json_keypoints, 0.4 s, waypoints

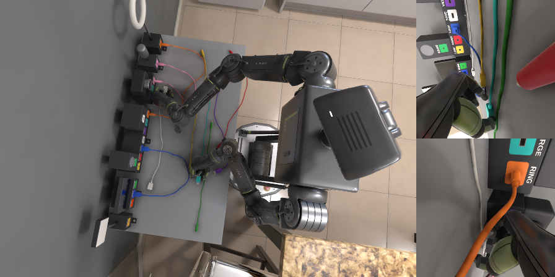R 593 -206 11, 5 -81 -59, 100 6 0, 20, tips 15 22 124, 15 71 125, 6 44 74, -10 40 66, -21 39 59. L 380 170 10, 7 81 -59, -100 8 0, 20, tips 14 -22 124, 15 -71 125, 6 -44 74, -10 -40 66, -21 -39 60. Base. Camera 340 145 1131, 2 -14 -99, -99 -15 1
{"right": {"points": [587.5, -108.9, 81.8, 573.0, -207.0, 11.4, 612.9, -204.7, 11.2], "thumb": [14.8, 22.3, 124.1], "index": [15.2, 70.8, 125.3], "middle": [6.1, 43.7, 74.2], "ring": [-9.7, 40.0, 66.3], "little": [-21.1, 39.4, 59.4]}, "left": {"points": [371.5, 73.2, 80.8, 359.8, 171.6, 10.3, 399.6, 168.4, 10.5], "thumb": [13.8, -22.4, 123.8], "index": [14.6, -70.8, 125.2], "middle": [6.5, -44.0, 73.8], "ring": [-9.6, -40.2, 66.0], "little": [-21.4, -38.6, 59.9]}, "base": [0.0, 0.0, 0.000]}

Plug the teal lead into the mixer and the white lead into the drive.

{"right": {"points": [587.7, -111.2, 80.7, 572.8, -209.3, 10.2, 613.2, -206.9, 10.0], "thumb": [15.0, 21.6, 124.8], "index": [15.4, 71.9, 125.7], "middle": [5.7, 43.7, 73.7], "ring": [-9.7, 40.7, 65.9], "little": [-20.9, 39.5, 59.5]}, "left": {"points": [371.6, 73.3, 78.9, 359.6, 171.7, 8.3, 399.5, 168.4, 8.3], "thumb": [16.1, -22.5, 124.8], "index": [15.2, -71.0, 125.4], "middle": [6.4, -44.1, 73.6], "ring": [-9.7, -40.3, 65.5], "little": [-21.2, -38.6, 59.9]}, "base": [0.1, 0.0, 0.000]}
